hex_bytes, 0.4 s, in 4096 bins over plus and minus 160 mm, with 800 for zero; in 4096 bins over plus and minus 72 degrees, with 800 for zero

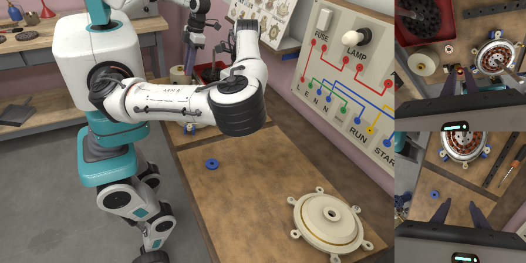R 120 492 630, 1 100 0, 80 -1 60, 58. L -53 506 945, -22 97 -8, 33 0 -94, 24. Base. Camera 649, -2 67 74, 100 2 0

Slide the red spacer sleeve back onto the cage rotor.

3F77DA7898058049DF8CB758B9552B800800800FFF800800800
